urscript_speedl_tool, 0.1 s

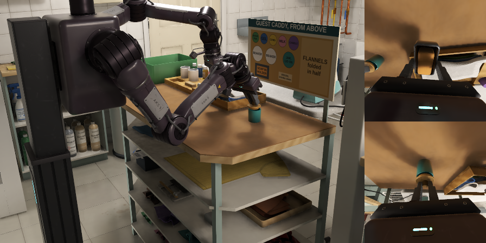R 258 444 1423, 42 82 39, -69 0 73, 15. L 130 413 1603, 13 99 5, -31 0 95, 56. Base. Camera 528, -1 34 94, 100 4 0

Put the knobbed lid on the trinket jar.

speedl(in_tool([-0.007, 0.004, 0.016, 0.00, 0.00, 0.00]), a=5) # right
rq_move(226) # right
speedl(in_tool([0.000, 0.000, 0.000, 0.00, 0.00, 0.00]), a=5) # left
rq_move(133) # left
set_base([0.000, 0.000, 0.00])
